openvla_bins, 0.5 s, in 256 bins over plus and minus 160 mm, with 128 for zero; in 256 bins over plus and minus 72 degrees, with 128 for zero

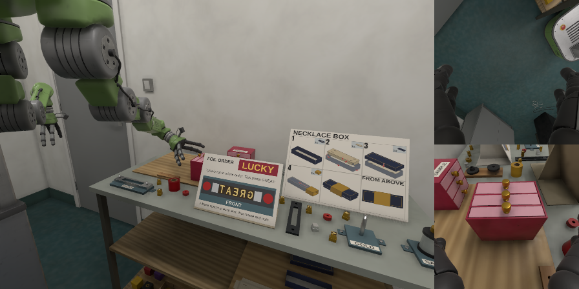R -113 59 1030, 79 59 -19, -40 25 -88, 126, tips 18 -101 127, 18 100 130, -18 102 129, -18 -100 130. L -877 -21 1106, 0 96 28, 43 26 -87, 126, tips 18 84 140, 18 -84 141, -18 -84 141, -18 84 141. Base. Camera 456, 1 -96 -28

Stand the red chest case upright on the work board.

136 134 126 128 128 128 255 128 140 138 128 114 137 128 114 137 128 142 137 128 128 128 128 128 128 255 128 128 128 128 128 128 128 128 128 128 128 128 128 128 128
